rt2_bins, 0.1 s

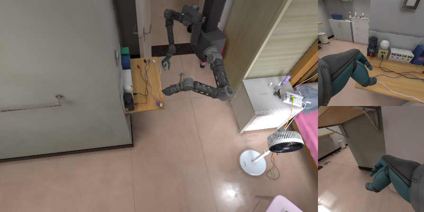R 301 -123 546, 6 74 -67, 100 -8 0, 14, tips 15 27 124, 15 68 126, 6 43 74, -10 40 66. L 532 375 960, 12 -60 -79, -98 -21 1, 15, tips 15 -25 124, 15 -68 126, 6 -43 74, -10 -41 66. Base. Camera 937 1240 2357, -19 -46 -87, -93 36 1

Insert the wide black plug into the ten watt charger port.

0 128 128 128 129 128 128 218 128 128 128 128 128 128 128 128 128 128 128 128 128 128 128 128 128 128 213 128 128 128 128 128 128 128 128 128 128 128 128 124 113 131
